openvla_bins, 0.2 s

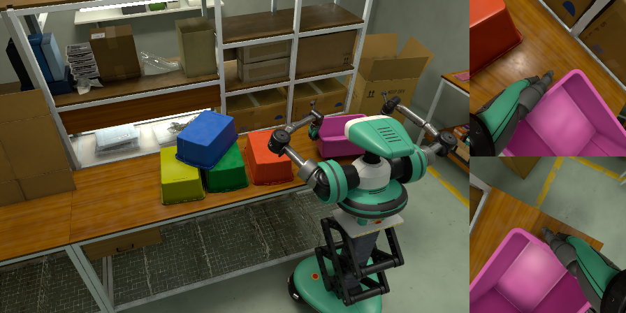R 791 -187 2084, -76 44 48, 64 37 68, 0, tips 64 96 80, 24 80 105, 5 85 110, -13 79 106, -32 68 91. L 519 -154 2063, 76 19 62, 64 -39 -66, 0, tips 64 -95 80, 24 -80 105, 5 -85 111, -13 -78 106, -32 -69 91. Base. Camera 1401, -3 -76 -65

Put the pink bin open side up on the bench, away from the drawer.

151 116 143 128 112 114 0 128 128 128 128 128 128 129 128 129 128 128 128 128 128 128 155 129 128 128 112 115 0 128 128 128 127 129 128 128 128 128 128 128 128 128 128 128 128 128 128
